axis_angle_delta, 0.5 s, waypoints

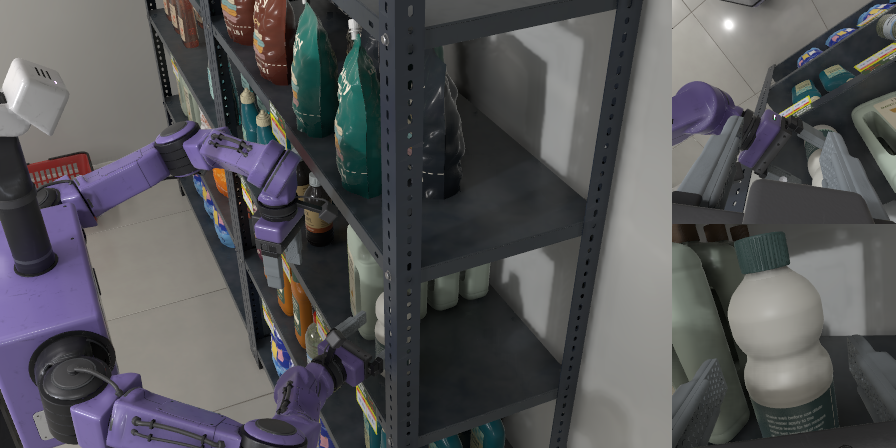R 607 -90 129, 92 40 1, 40 -92 -1, 94. L 446 -41 299, 0 0 -100, 70 71 0, 62. Camera 148 -1165 1213, 27 77 -58, 93 -36 -5

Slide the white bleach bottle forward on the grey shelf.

right position: -7.9 -3.4 0.1; rotation: 0.77 -0.60 0.23 0.3
left position: 0.0 -0.1 0.0; rotation: -0.74 -0.12 0.66 0.4
